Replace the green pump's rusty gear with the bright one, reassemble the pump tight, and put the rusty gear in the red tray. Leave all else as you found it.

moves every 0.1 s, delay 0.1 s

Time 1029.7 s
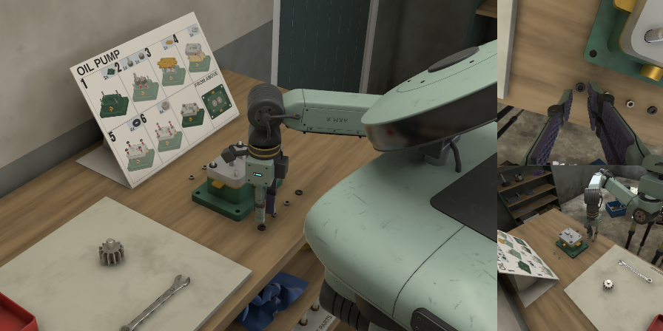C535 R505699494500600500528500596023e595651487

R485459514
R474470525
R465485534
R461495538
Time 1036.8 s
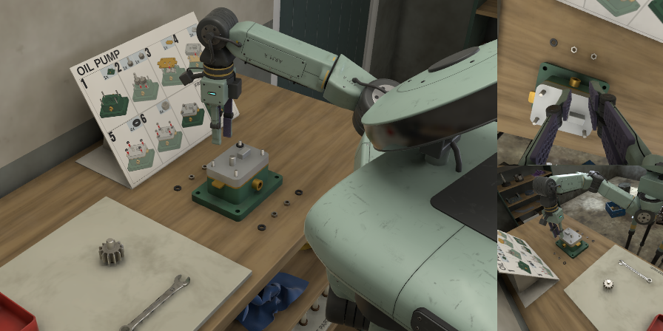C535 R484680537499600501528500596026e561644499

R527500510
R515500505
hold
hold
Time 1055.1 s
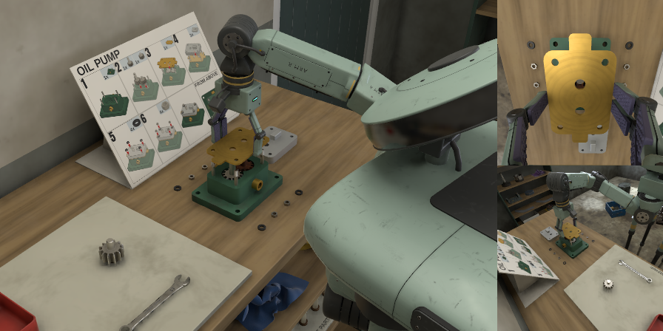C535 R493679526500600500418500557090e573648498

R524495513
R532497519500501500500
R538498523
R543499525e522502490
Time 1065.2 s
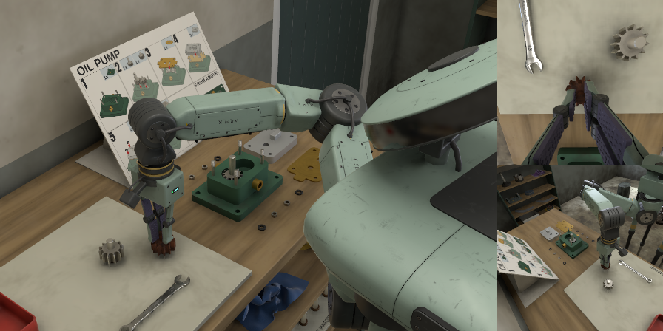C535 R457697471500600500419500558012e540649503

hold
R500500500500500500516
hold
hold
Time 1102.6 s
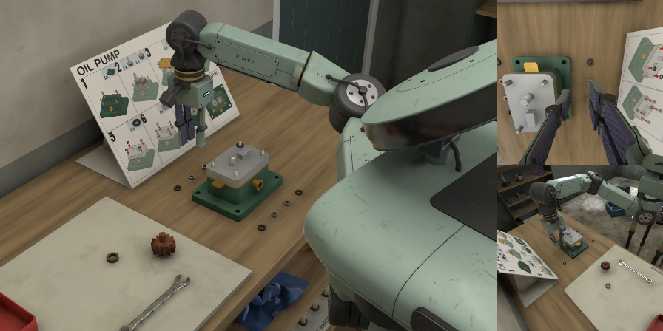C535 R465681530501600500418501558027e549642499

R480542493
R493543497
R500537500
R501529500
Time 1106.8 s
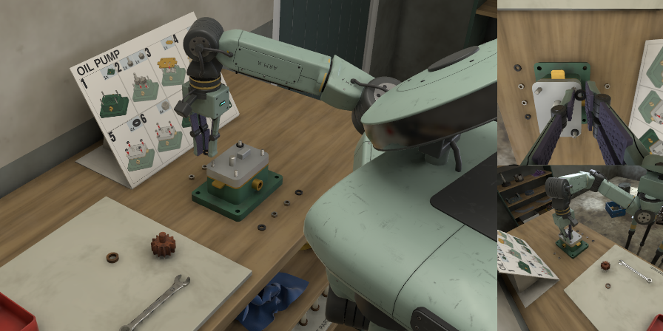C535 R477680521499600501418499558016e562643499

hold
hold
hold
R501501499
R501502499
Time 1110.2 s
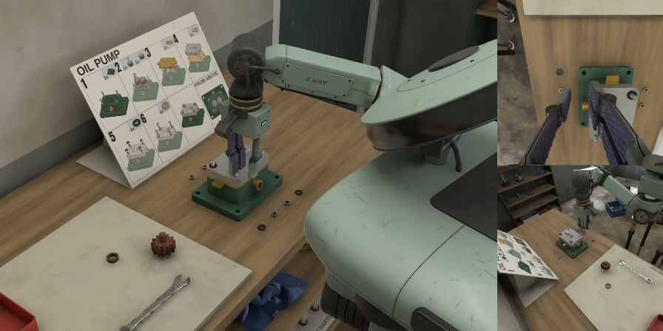C535 R498680501499600502418499558027e585644490

R515542486e520518496
R505544494
R501537499
R500527500
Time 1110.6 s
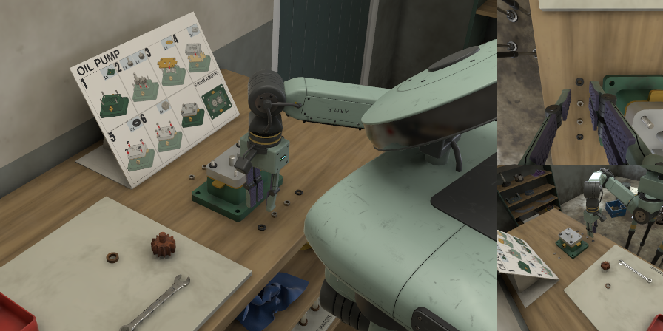C535 R506696494500600501418499558027e594651488

R500515500
hold
hold
hold
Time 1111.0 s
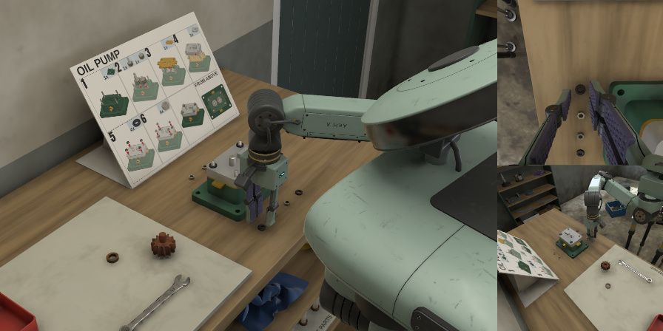C535 R506703494500600500418500558027e595655489

hold
R500507500
R500513500
R500514500
R500511500
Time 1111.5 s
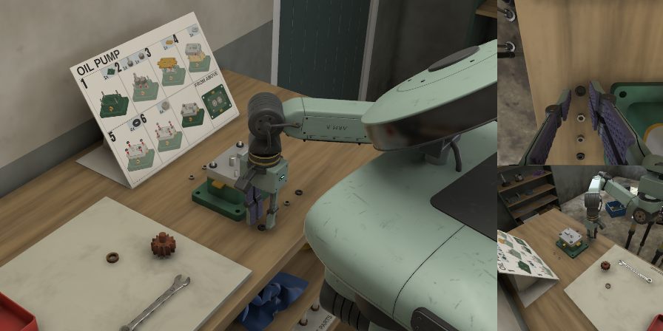C535 R506706494500600500418500558027e595656489

hold
R500502499
R500502500500500500473
hold
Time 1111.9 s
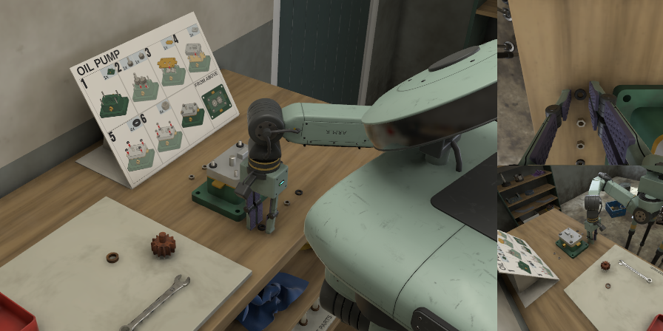C535 R506709494500600500418500558027e595657490

hold
hold
hold
hold
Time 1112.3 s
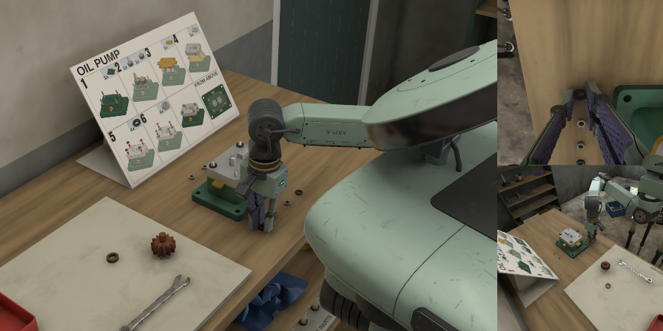C535 R506709494500600500418500558017e596657490

hold
hold
hold
hold
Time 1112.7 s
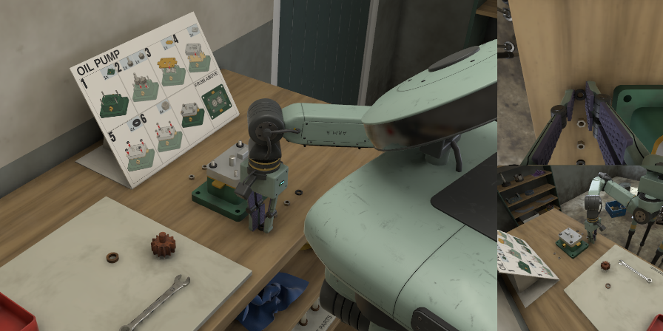C535 R506709494500600500418500558016e596657490

R500496500
R500490500
R500483500
R500479500
R500472500
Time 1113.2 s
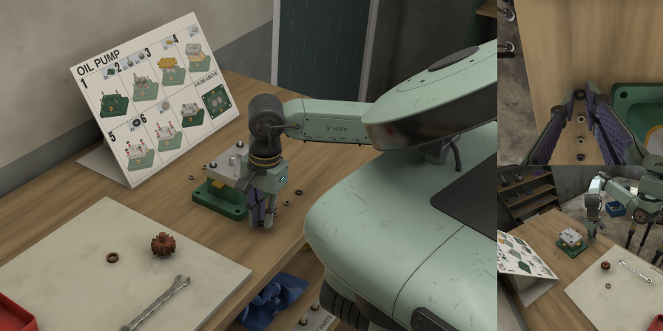C535 R506705494500600501418499558016e595655489

R499466500
R498458502
R494455507
R484463519e478480504
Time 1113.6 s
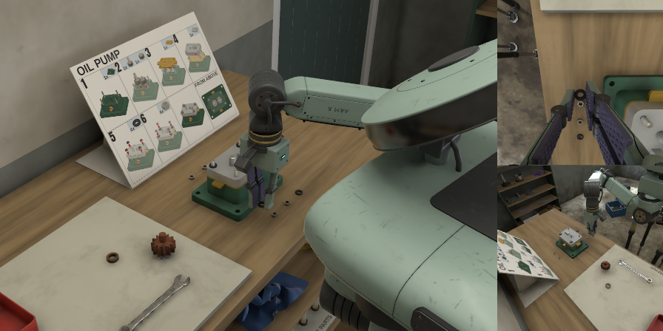C535 R505691494500600501418499558016e594650488

R475477530e470485510
R473490534e469492513
R476499530e474498512
R483506521e483502509
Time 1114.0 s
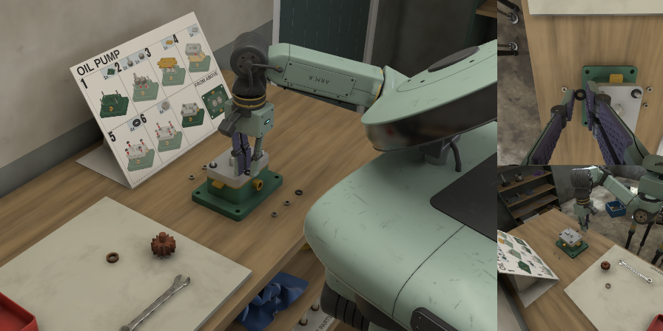C535 R497679505500600499418501558016e582643491

R489509514e490504506
R494508507e496503503
hold
hold
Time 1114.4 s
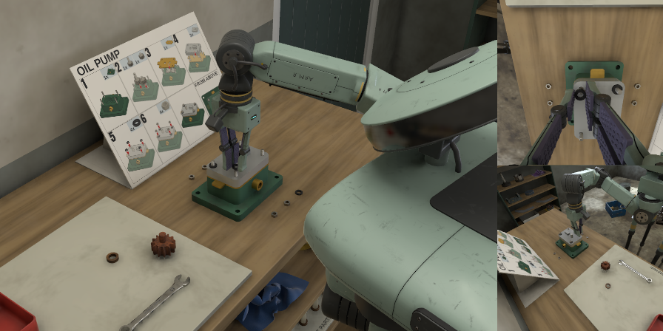C535 R492682511500600500418500558016e577644494

R501500500
hold
hold
R500501500
R500502501
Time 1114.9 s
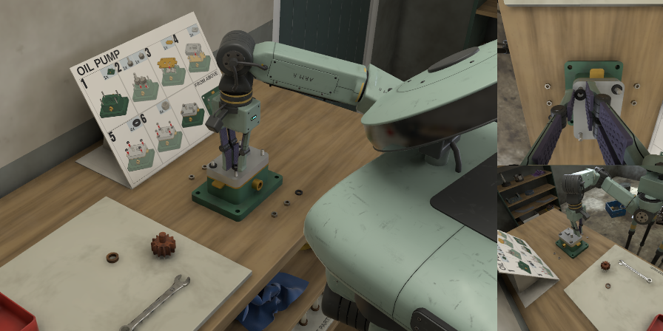C535 R492682511500600500418500558016e577644494

R500505501
R500507500
R500508500
R500507500
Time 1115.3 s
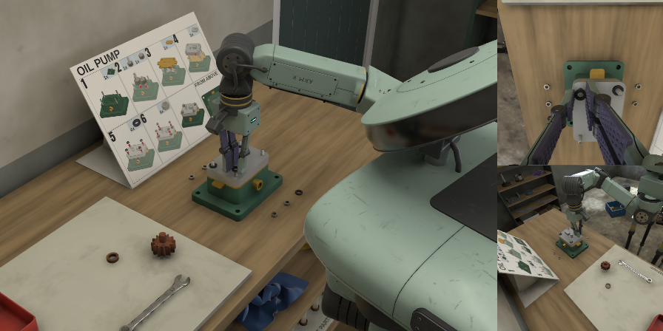C535 R492684511500600500418500558016e578645494

R500507500
R500506500
R500504500
hold
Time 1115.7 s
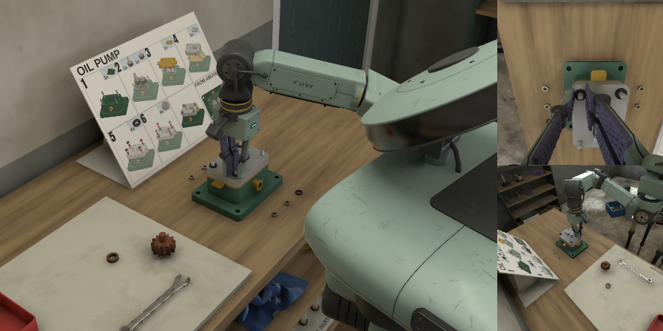C535 R492687511500600500418500558016e578647495

hold
R501500500500500500510
R500500500500500500508
R500500500
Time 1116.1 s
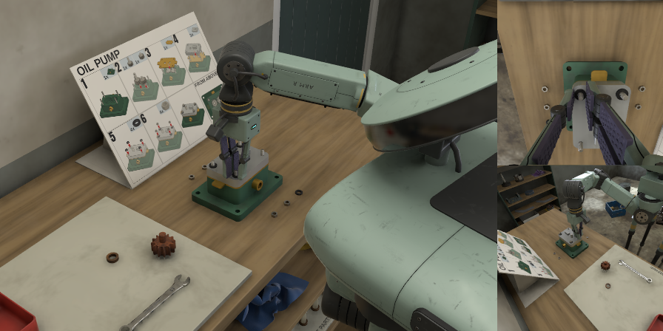C535 R492687511500600500418500558019e578647495

hold
hold
hold
R500492500
R502484501
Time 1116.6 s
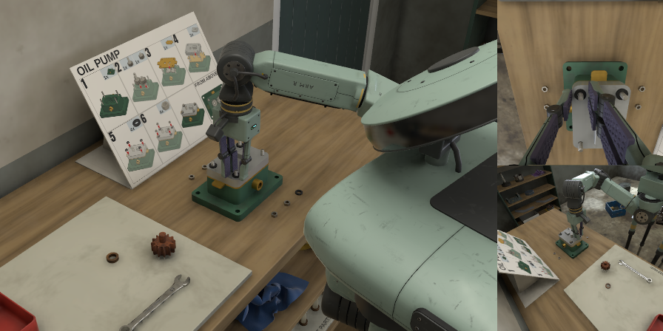C535 R492687511500600500418500558024e578647495

R512481504500504500503
R524485509500508500500
R537492514499511500500
R545497518499512500500
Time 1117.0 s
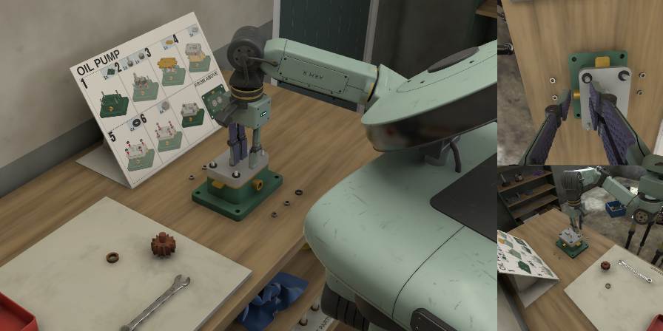C535 R499680514500600500423499564027e581644492

R550500519500513500500
R552503520500515499500
R545516517500515499500
R534532513500514499500e526513486
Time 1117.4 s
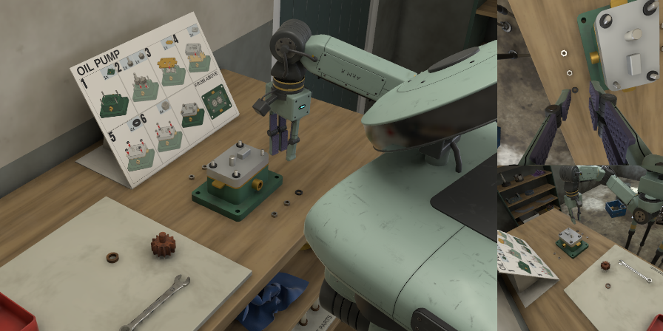C535 R520681522500600500438500578027e596647485

R519542507500513500500
R507542503500512500500
R501537501500508499500
R500528500501505499500
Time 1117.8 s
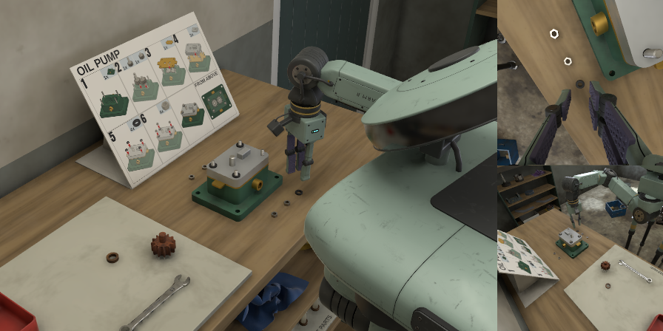C535 R527698525500600499453500588027e604654481

R500515499
R500505499
hold
hold
R500506500
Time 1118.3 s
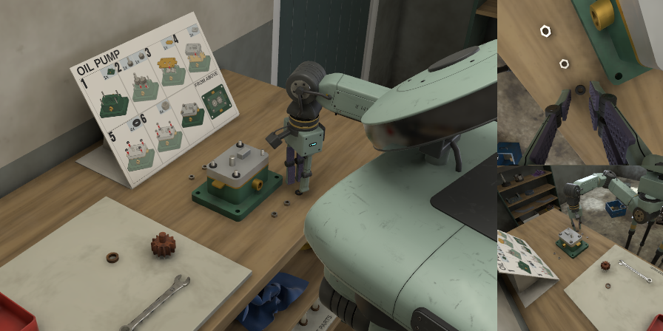C535 R527704524500600500456500590027e605657481

R500512500
R501514500
R501511500
R500506500
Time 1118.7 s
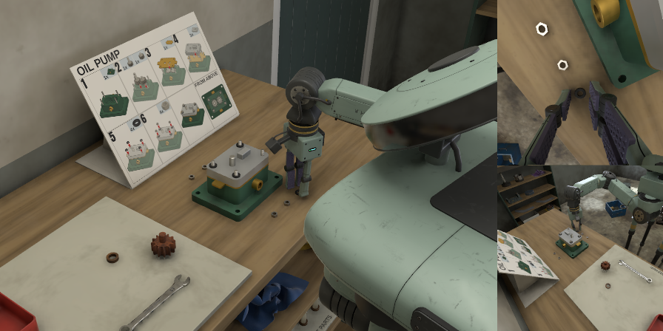C535 R527707524500600500456500590027e606659482

hold
R499502500499500500490
R499502500499500500490
R499502500500500500490
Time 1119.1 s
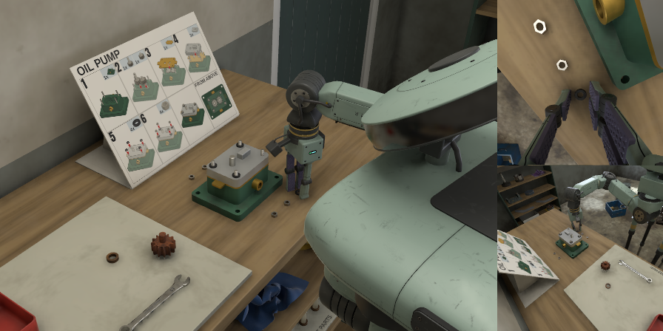C535 R527709524500600500456500590027e606659482

R500501499500500500477
hold
R500501500
hold
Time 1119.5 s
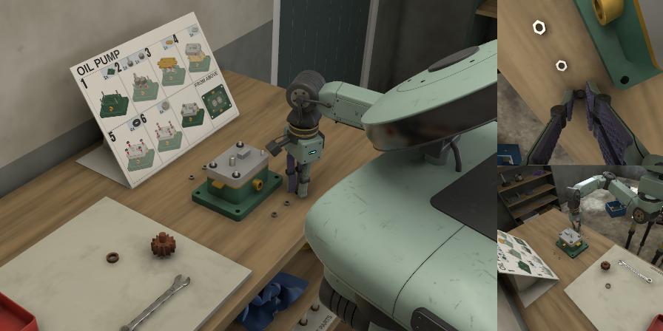C535 R527709524500600500456500590017e606659482

hold
hold
hold
hold
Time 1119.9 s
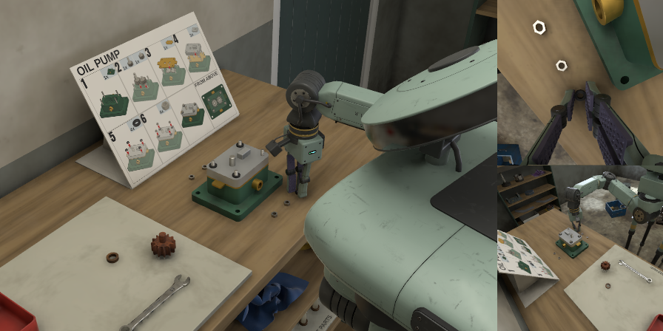C535 R527709524500600500456500590016e606659482

hold
R500495500
R500489500
R500483500
R500479500500501500500
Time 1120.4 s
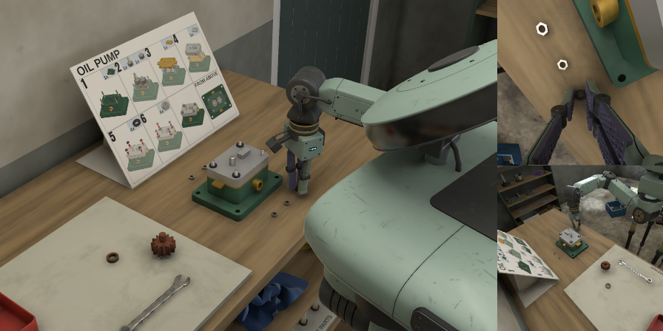C535 R527706524500600500456500590016e606658482

R500472500500505500500
R499465501500510500500
R497459501500514500500
R491456503500517500500e484479503
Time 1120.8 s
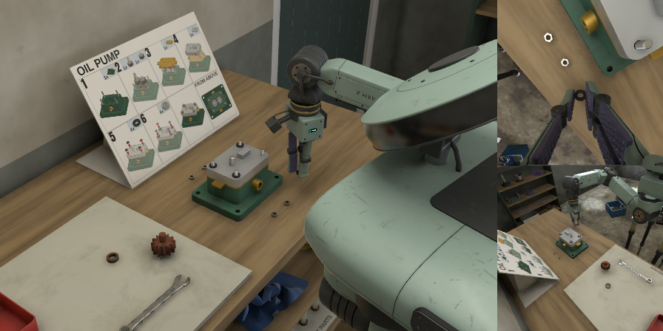C535 R527693525500600500465500594016e604652481

R477464507500518500500e474487515
R464477512500518500500e464493524
R460491513500516499500e463495524
R462499512500514500500e467501522
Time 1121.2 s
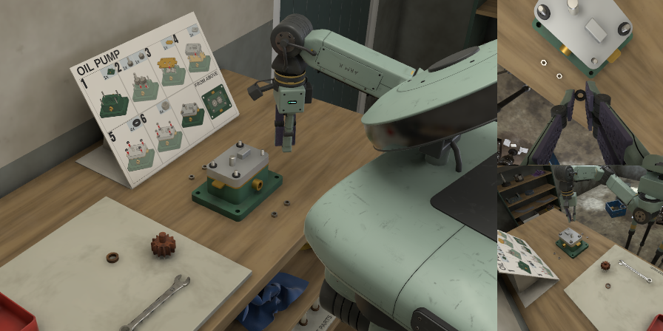C535 R516679528500600500491500600016e594646486

R473506509501510500500e478505515
R484510506501506500500
R493507502500503501500
R498502501500501501500
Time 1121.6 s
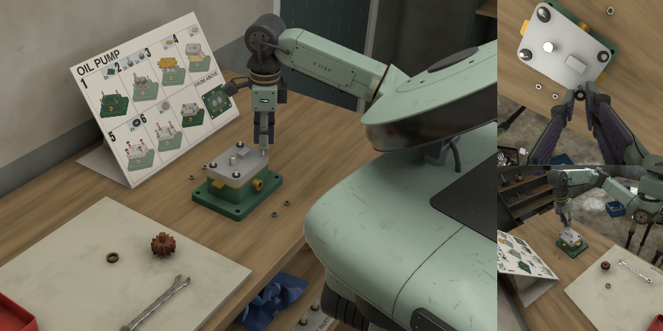C535 R506682532501600500504500600016e583647493

hold
hold
R500501500
R500502499
R500505499
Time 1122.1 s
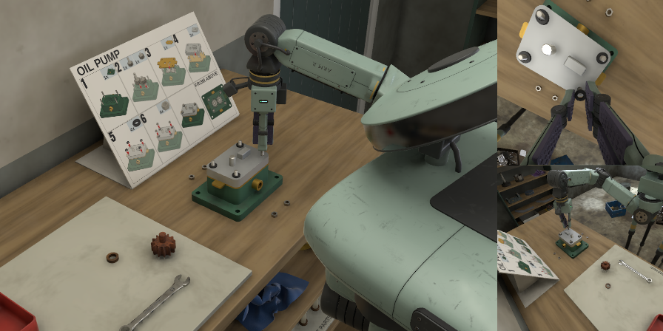C535 R506682532500600500504500600016e583647493

R500507500
R500508500
R500508500
R500507500
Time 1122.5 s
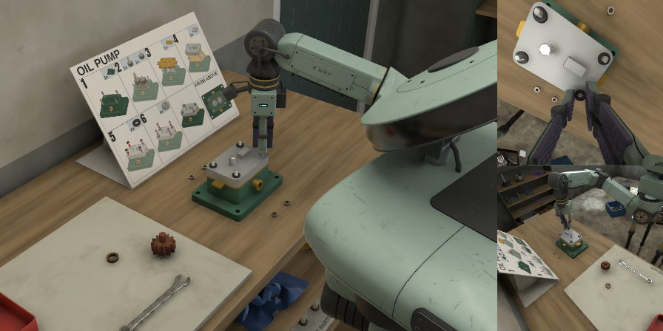C535 R506685532500600500504500600016e584648493

R500507500
hold
hold
R500500500
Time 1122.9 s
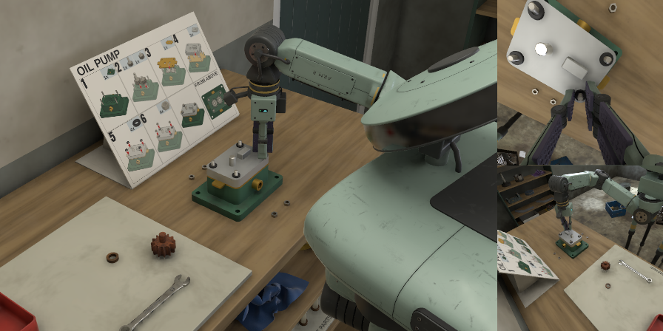C535 R506687532500600500504500600016e584649493

hold
R500500500500500500510
R500500500500500500508
hold
hold
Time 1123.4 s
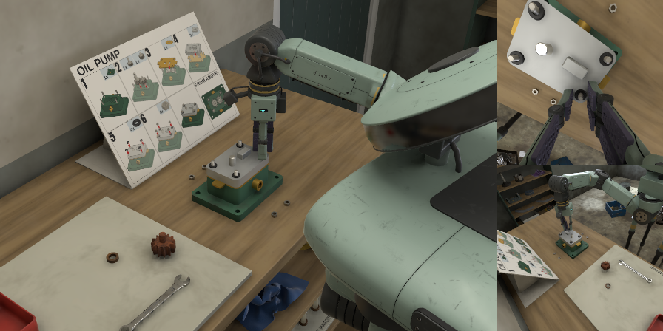C535 R506687531500600500504500600024e584649493

hold
hold
R500493500
R501486499
R507482491500503500500
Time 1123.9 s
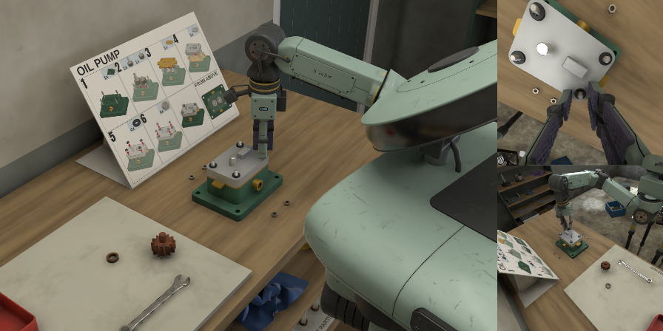C535 R506685531500600500504500600024e584649493

R515484482500505500500
R523490472500507500500
R527501467500508500500
R525519470499509500500
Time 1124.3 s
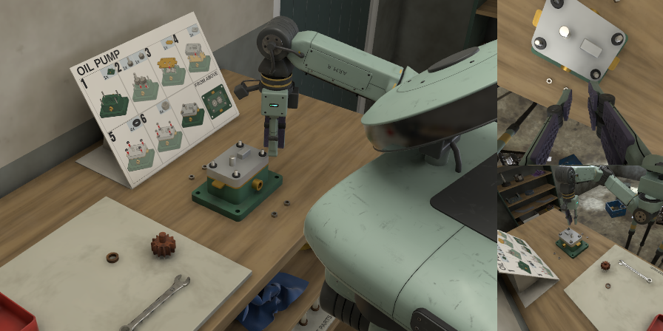C535 R513680523500600501512499599024e590645488

R520534476499509500500
R511542487499508500500
R504542495499507500500
R501536499499505500500
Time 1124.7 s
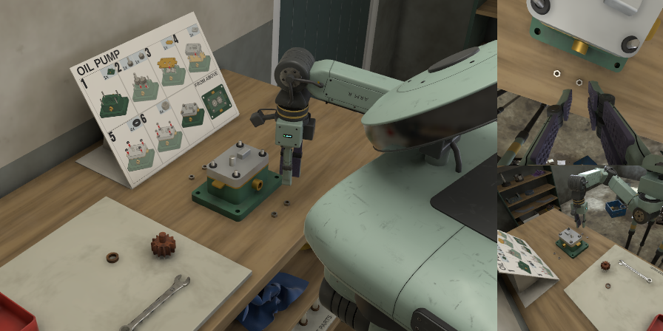C535 R520694514500600501524500597024e602650481

R500526500500503500500
R500514499500502500500
R500505500
hold
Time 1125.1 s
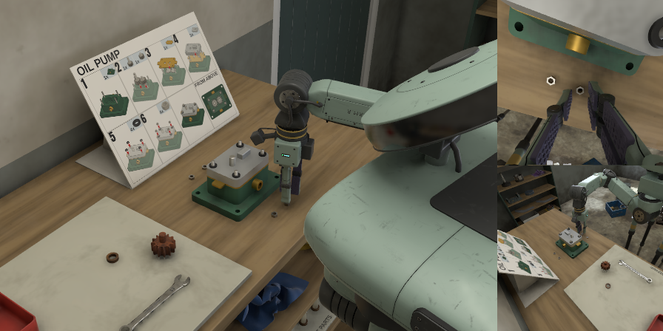C535 R520704514500600500528500596024e604655482

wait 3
R500506500500499500500
R500512499500498500500
R500513499
R500510500
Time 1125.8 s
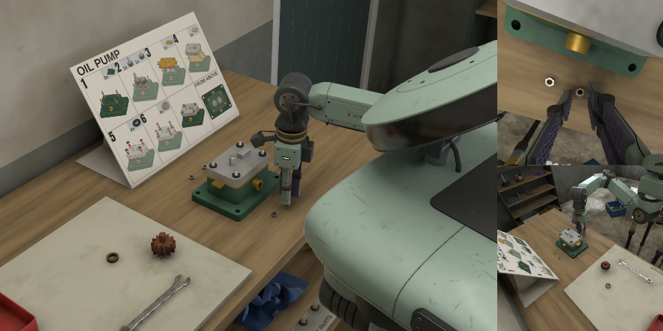C535 R520706514500600500527500596024e604656482

R500506500
hold
hold
R500500500500500500476
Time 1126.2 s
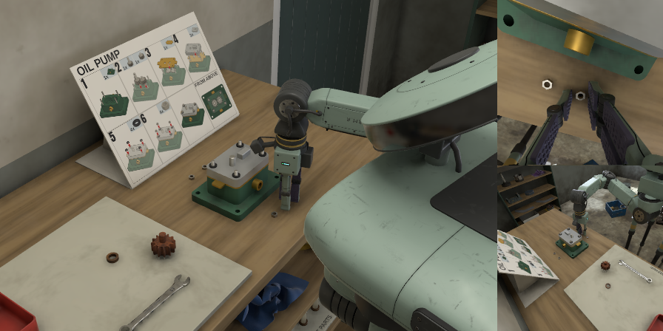C535 R520709514500600500527500596024e604657483

hold
hold
hold
hold
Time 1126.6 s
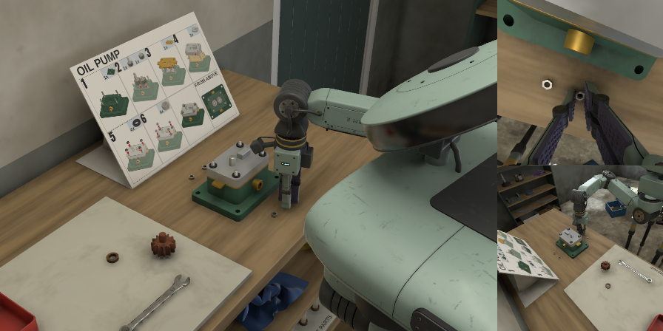C535 R520709514500600500527500596012e604657483

hold
hold
hold
hold
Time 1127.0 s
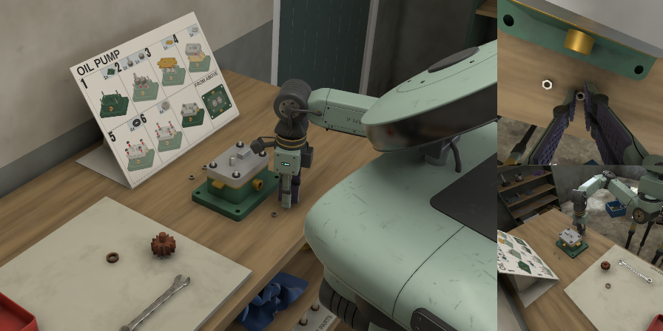C535 R520709514500600500527500596011e604657483

hold
R500495500
R500488500
R500483500
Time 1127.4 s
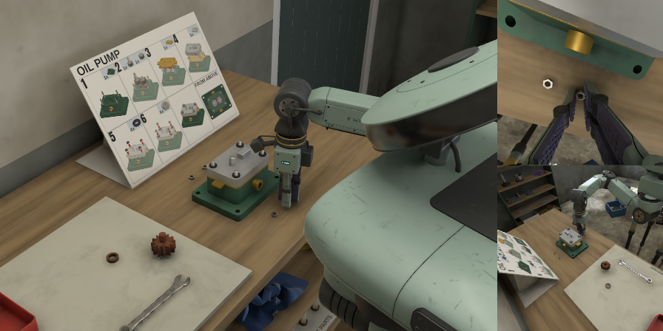C535 R520707514500600500527500596011e604657482

R500479500500499500500
R500473500500494500500
R499467500500489500500
R498459503500485499500
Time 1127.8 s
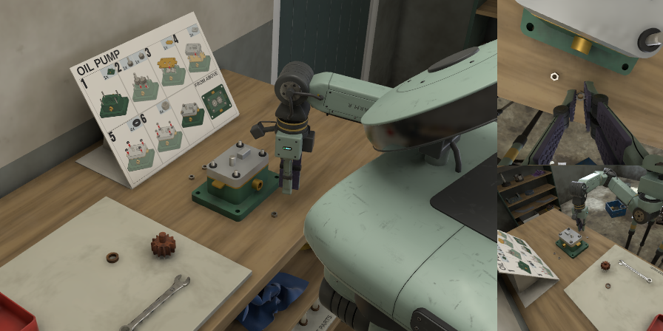C535 R520697514499600500521500598011e603653482

R495457507500482499500
R485464518500481500500
R476475529500480500500
R474489532500482499500
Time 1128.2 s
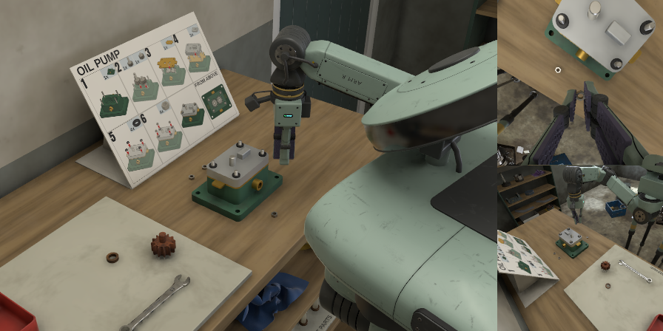C535 R516681519499600500495500600011e597649485

R476499529500485500500
R482505522501489500500
R488507515501493500500
R494506508
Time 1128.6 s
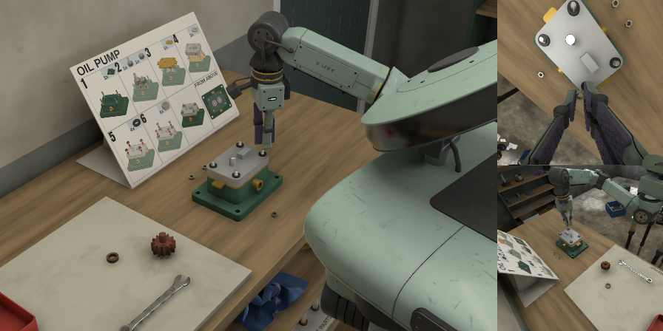C535 R507680530500600499475501597011e584649493

hold
hold
hold
R500502500
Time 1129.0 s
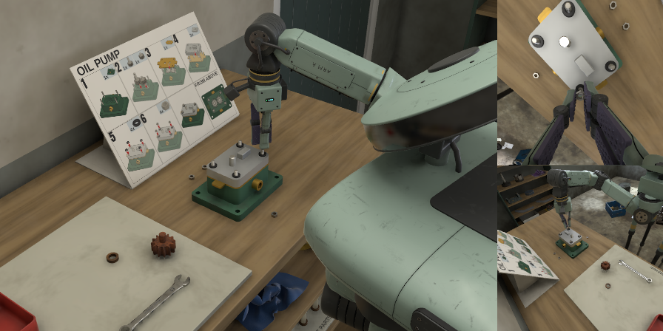C535 R506681531500600500474500597011e582650494

R500505500
R500506501
R500506501
R500506500
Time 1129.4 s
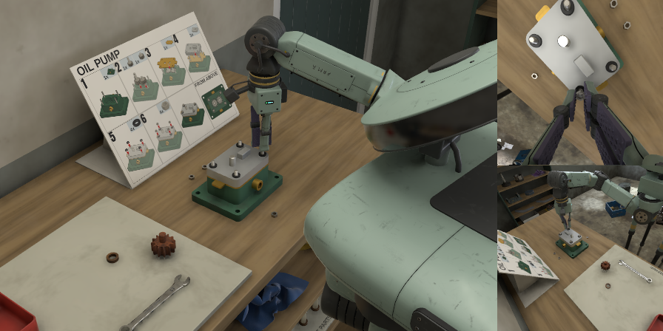C535 R506683532500600500474500597011e583651495

R500506500
R500504500
hold
hold
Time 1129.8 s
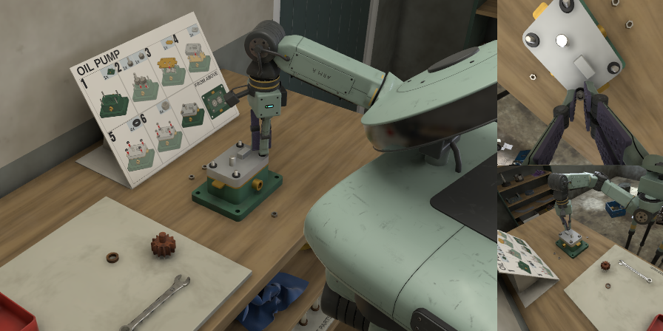C535 R506685532500600500474500597011e583652495

R500500500500522500500
R500500500500546500500
R500500500500556500500
R500500500500557500500
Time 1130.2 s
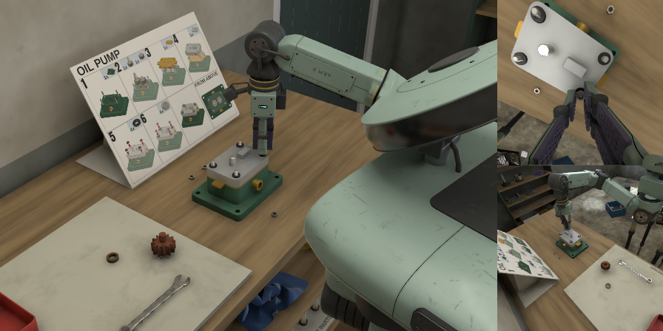C535 R506685532500600500516500599011e584649493

R500500500500556500500
R500500501500556500500e500492496
R500500501500556500500e500502502
R500500501500557500500e500502501
